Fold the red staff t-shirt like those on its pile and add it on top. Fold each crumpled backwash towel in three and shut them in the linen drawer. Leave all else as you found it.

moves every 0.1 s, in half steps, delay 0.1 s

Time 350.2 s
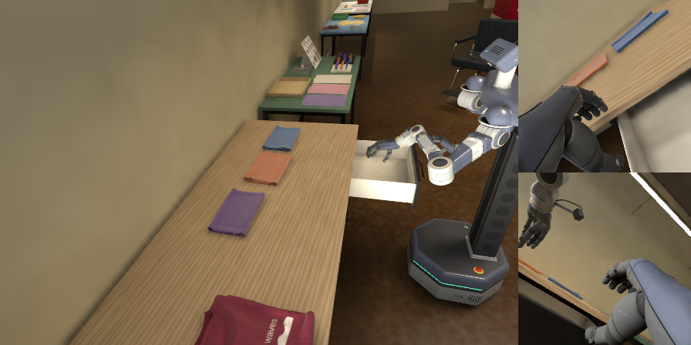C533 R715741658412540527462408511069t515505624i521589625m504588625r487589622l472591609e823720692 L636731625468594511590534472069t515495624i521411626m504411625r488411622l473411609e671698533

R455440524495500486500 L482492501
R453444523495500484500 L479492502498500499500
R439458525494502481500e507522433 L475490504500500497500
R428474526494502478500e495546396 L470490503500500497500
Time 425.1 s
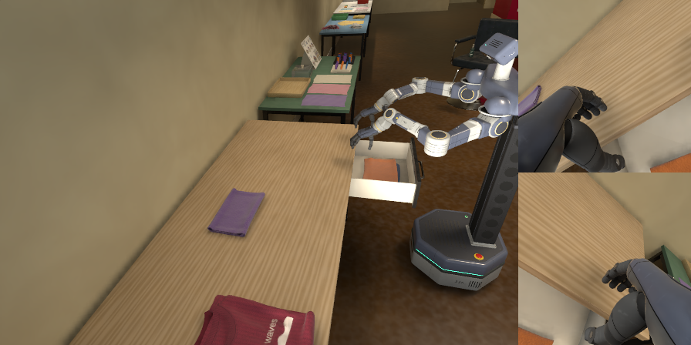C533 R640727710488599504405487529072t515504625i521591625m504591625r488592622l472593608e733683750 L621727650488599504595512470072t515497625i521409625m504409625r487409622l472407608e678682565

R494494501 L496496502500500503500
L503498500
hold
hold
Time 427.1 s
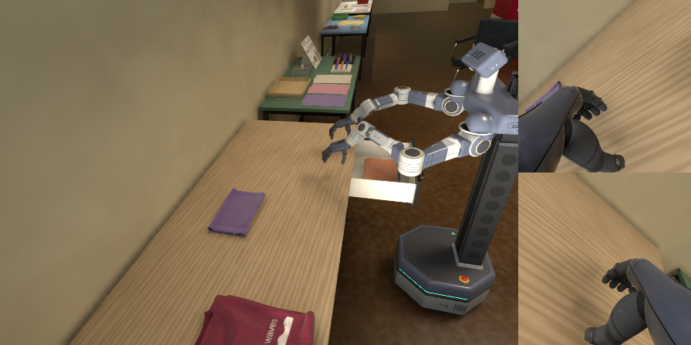C533 R595725672487599504405486530072t515503625i521591625m504591625r488592622l472593608e691682709 L576725612487599504594514470072t515497625i521409625m504409625r487409622l472407608e635682527

B534561499
B535563499
B536563499
B536564499
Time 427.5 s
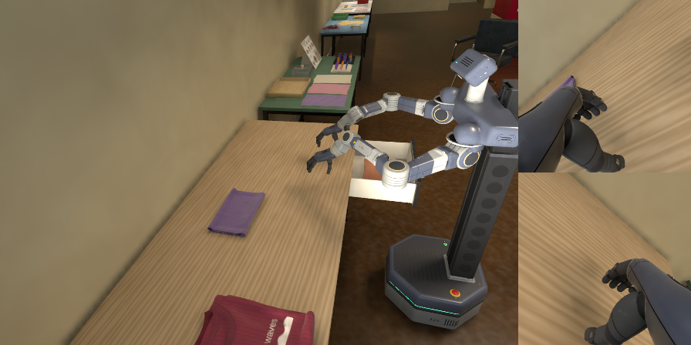C533 R573725651487599504406486530072t515503625i521591625m504591625r488592622l472593608e668682688 L554725591487599504594514470072t515497625i521409625m504409625r487409622l472407608e613682506

B535564500
B535563500
B535562499
B534561499
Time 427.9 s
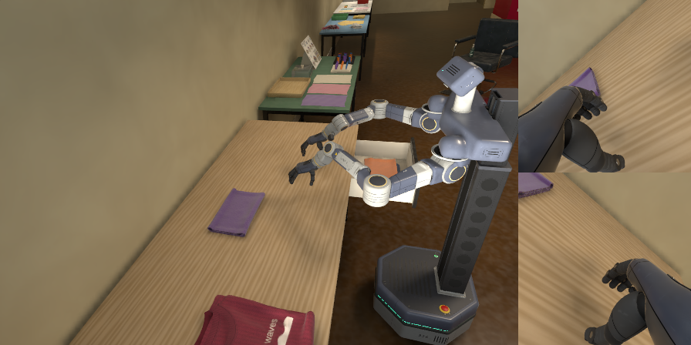C533 R549725629487599504406486530072t515503625i521591625m504591625r488592622l472593608e645682666 L530725569487599504594514470072t515497625i521409625m504409625r487409622l472407608e589682484

B533560499
B533558499
B531555499
B529552499
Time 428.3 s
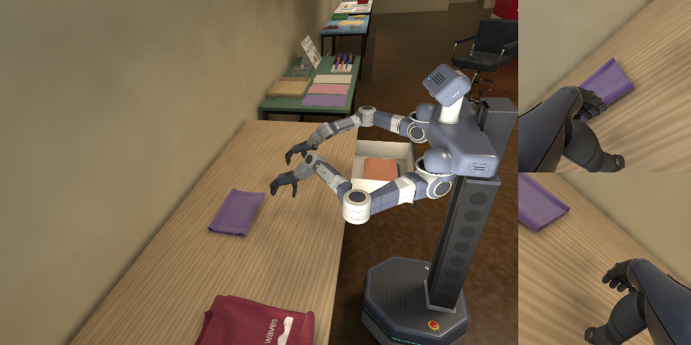C533 R527725608487599504406486530072t515503625i521591625m504591625r488592622l472593608e623682645 L508725549487599504594514469072t515497625i521409625m504409625r487409622l472407608e566682463

B528550499
B526546500
B524542500
B522539499
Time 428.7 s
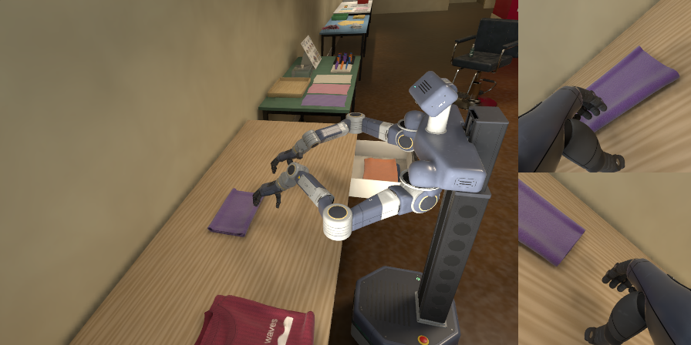C533 R509725591487599504406486531072t515503625i521591625m504591625r488592622l472593608e605682628 L489725532487599504594514469072t515497625i521409625m504409625r487409622l472407608e548682446

B519535499
B516530500
B514526500
B512522500
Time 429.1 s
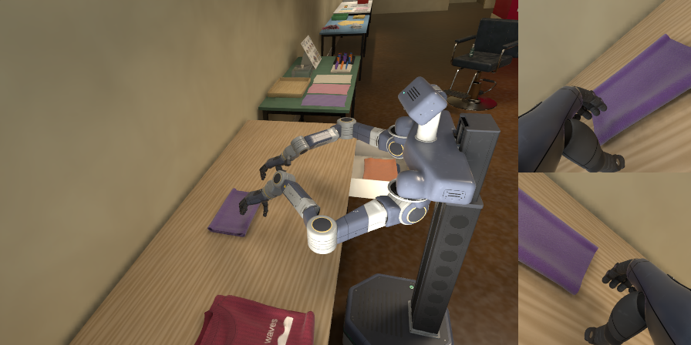C533 R496725579487599504406486531072t515503625i521591625m504591625r488592622l472593608e592682616 L476725519487599504594514469072t515497625i521409625m504409625r487409622l472407608e535682434

B510516500
B507511500
B503506499
hold
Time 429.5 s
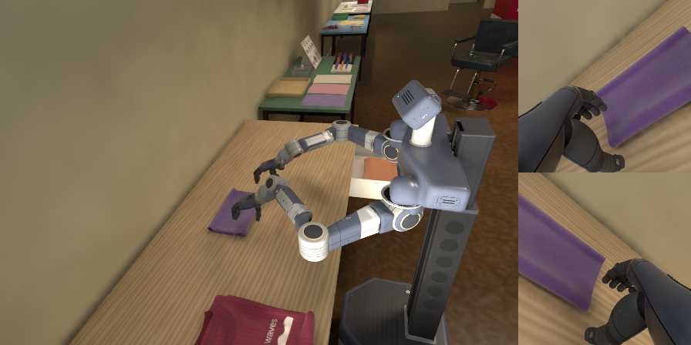C533 R489725573487599504406486531072t515503625i521591625m504591625r488592622l472593608e586682610 L469725514487599504594514469072t515497625i521409625m504409625r487409622l472407608e528682428

hold
hold
hold
hold
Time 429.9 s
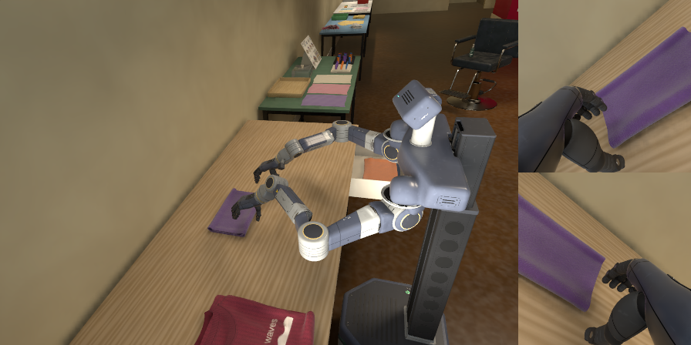C533 R490725574487599504406486531072t515503625i521591625m504591625r488592622l472593608e586682610 L470725514487599504594514469072t515497625i521409625m504409625r487409622l472407608e528682428

hold
hold
hold
R488514499t500501500i500499500m500499500r500498500l500498501 L490514500t500501500r500502500l500502501
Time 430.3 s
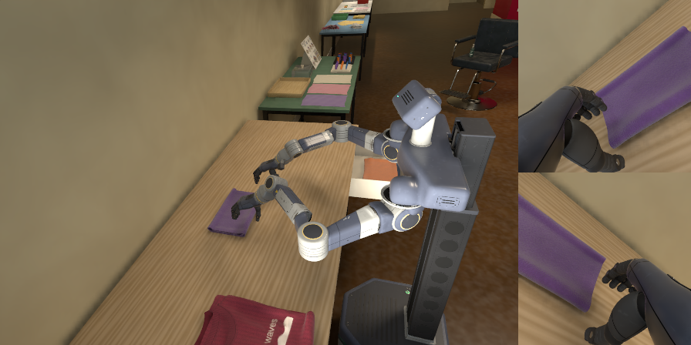C533 R489725573487599504406486531072t515503625i521591625m504591625r488592622l472593608e586682610 L470725514487599504594514469072t515497625i521409625m504409625r487409622l472407608e528682428

R474528498500498497500t500509500i500495500m500497500 L477528498500498497500t500495500i500503500m500502500
R468534499t500504500i500498500m500499500 L471534496t500499500i500502500
R470532500t500512500i500494500m500496500 L471532499t500495500i500503500
R471532499500498500500t500496500i500501500m500500501 L474532498498498499500t500487500i500508500m500505500
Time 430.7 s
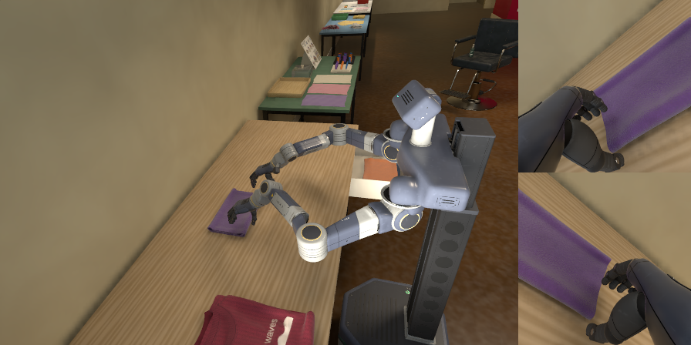C533 R483731574489599504405488530065t515509625i521588625m504589625r488590622l472591609e582685607 L464731513488599504595512470068t515494625i521412625m504411625r488410622l472409609e527685430

R473530500m500500501 L477530498t500499500i500502500m500501500
R482526501498500499500m500501500 L484526501t500504499i500498500
R490522500500500497500e490504487 L492522501501500498500m500498500e496508515
R496520502 L494520501500500497500e498504513
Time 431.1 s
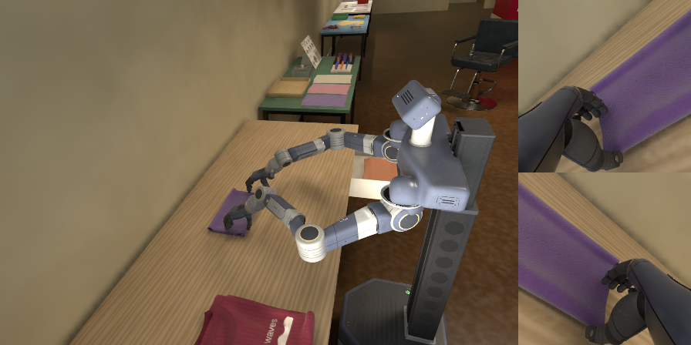C533 R478738574490599503405490529068t515506625i521588625m504588626r488590622l472591609e579688603 L460738514489599503595511470065t515492625i521413626m504412625r488411622l472409609e527688433

R497518500500500500500 L496518502e498506513
R499516502 L499516502
R500514500 L501514498
R503512500 L503512500
